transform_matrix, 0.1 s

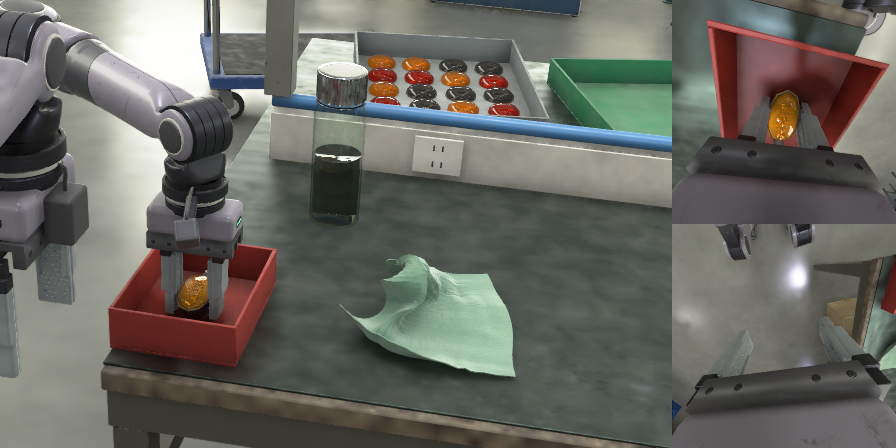R 339 37 978, 0 0 -100, 0 100 0, 94. L 360 403 785, 0 0 -100, -100 0 0, 39. Camera 668 -635 1441, -13 88 -45, 98 18 6
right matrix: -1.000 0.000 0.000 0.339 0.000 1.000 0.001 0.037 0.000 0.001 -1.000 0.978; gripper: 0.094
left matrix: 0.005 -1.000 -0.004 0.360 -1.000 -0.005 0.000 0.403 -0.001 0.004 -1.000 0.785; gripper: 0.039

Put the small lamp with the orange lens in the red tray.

left matrix: 0.005 -1.000 -0.004 0.360 -1.000 -0.005 0.001 0.403 -0.001 0.004 -1.000 0.779; gripper: 0.058
